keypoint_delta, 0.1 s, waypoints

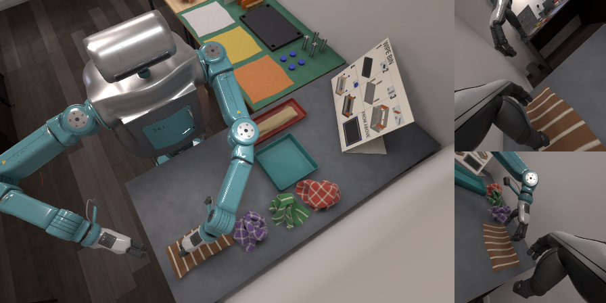R -344 849 77, 16 98 -7, 90 -18 -39, 59, tips 15 10 124, 21 84 125, 4 84 125. L -154 930 93, -2 100 -1, 85 2 52, 72, tips 15 -3 125, 22 -90 126, 4 -90 125. Base. Camera 1781, -4 90 44, 100 5 0

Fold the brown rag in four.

R500500501505499499496501501t500500500i500500500m500500500 L500500500496500498504500503t500499500i500500500m500500500 B501500500
